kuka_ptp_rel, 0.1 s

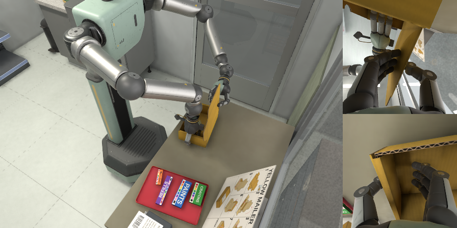R joints 91 20 -119 81 -62 4 57, 571 -142 861, 1 -2 -100, -7 100 -2, 54, tips 0 -35 145, 23 34 147, 0 37 147, -23 35 147. L joints 66 40 -107 78 19 38 -8, 620 24 984, 22 -97 -9, 95 23 -19, 4, tips 0 9 140, 23 -6 143, 0 -13 143, -23 -20 144. Torso joints 799. Base. Camera 887 -810 1934, -35 54 -77, 86 52 -3

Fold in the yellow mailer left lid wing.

R: GRIP(56.2)
R: SET_ring({ring_x 0.0, ring_y -1.2, ring_z -0.6})
L: GRIP(0.0)
